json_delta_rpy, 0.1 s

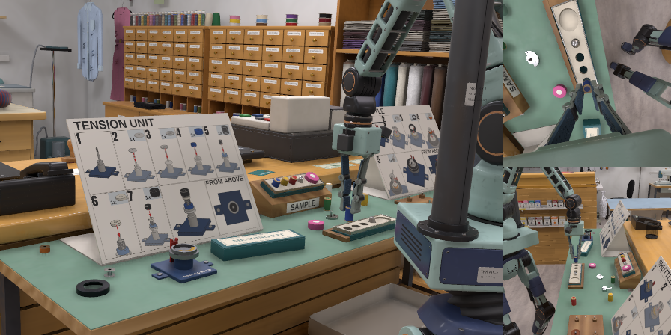R 387 191 82, 0 1 -100, -75 -67 -1, 18. Base. Camera -927 457 410, 98 -2 -19, -1 -100 5

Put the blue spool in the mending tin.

{"arm": {"position": {"x": 0.0, "y": 0.0, "z": -2.1}, "grip": 0.06}}
